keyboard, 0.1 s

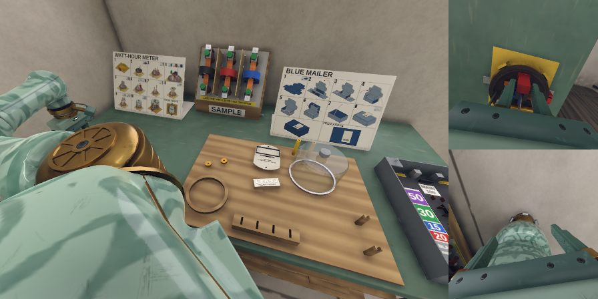R 216 929 -247, -1 100 0, -13 0 -99, 110. L -508 414 470, 0 100 0, -25 0 -97, 32. Base. Head 58 44. Camera 1369, 0 69 72, 100 0 0

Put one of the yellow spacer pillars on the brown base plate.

L> r11
